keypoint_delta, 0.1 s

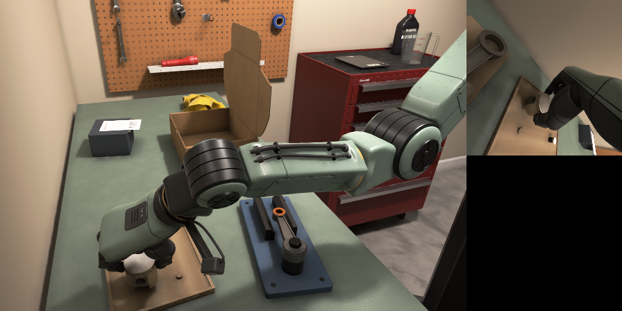R -152 437 424, -6 91 42, -99 0 -16, 29, tips 20 23 149, 19 88 150, 8 54 76, -13 51 68. Base. Camera 490, 1 47 88, 100 -1 0

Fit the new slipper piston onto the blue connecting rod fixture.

R503477504481502493511501497t501514498i503486498m500500500r500500500 B500500500
